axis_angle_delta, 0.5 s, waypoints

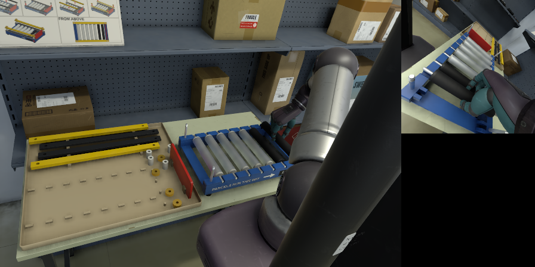R 494 -335 84, 0 0 -100, 0 100 0, 15, tips 15 25 124, 15 67 125, 6 45 63, -11 43 56, -22 42 51. Base. Camera -157 358 710, 71 -38 -59, -39 -91 13

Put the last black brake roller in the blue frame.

position: 0.0 -0.1 -1.9; rotation: -0.15 -0.99 0.01 0.4; gripper: 0.0; thumb: 0.1 1.5 -0.4; index: 0.2 -1.6 -0.4; middle: 0.0 0.0 0.0; ring: 0.0 0.0 0.0; little: 0.0 0.0 0.0
